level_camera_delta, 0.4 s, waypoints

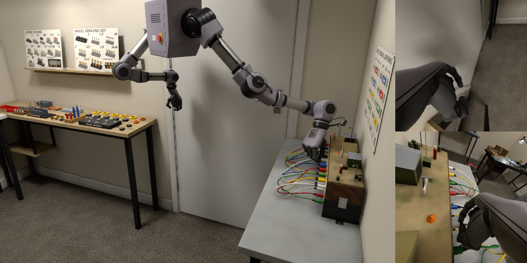R 498 550 1064, 22 97 -5, -81 16 -56, 0, tips 13 38 108, 21 52 110, 5 45 64, -12 42 57, -28 40 52. L -180 509 1751, -44 88 -21, -77 -48 -41, 11, tips 15 -28 108, 22 -64 110, 5 -44 74, -11 -40 66, -27 -38 59. Base. Camera 646, -1 35 94, 100 3 0

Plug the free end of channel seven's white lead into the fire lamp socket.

R476476512500493501515t502487501i501514499m500499510r500498508l500498507 L500500500500500500501t499500500i500500500m500500499r500499499l500500500
